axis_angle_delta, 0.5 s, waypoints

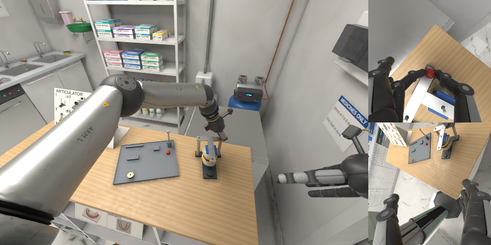R 392 -186 365, 20 64 -74, 42 -74 -52, 126, tips 0 -75 145, 23 74 147, 0 74 147, -23 74 147. L 737 -21 151, 26 -35 -90, -82 -57 -2, 17, tips 0 19 144, 23 -78 145, 0 -16 146, -23 -86 142. Base. Camera 138 19 694, 76 19 -62, 24 -97 0

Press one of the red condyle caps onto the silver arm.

right position: 0.1 0.0 0.0; rotation: -0.63 -0.62 -0.46 0.3
left position: 0.0 0.0 0.1; rotation: 0.59 0.41 0.70 0.6; gripper: 0.2; thumb: 0.0 -0.8 -0.3; index: 0.0 -0.1 0.0; middle: 0.0 1.2 -0.4; ring: 0.0 -0.3 -0.2
base: 0.0 0.0 0.0
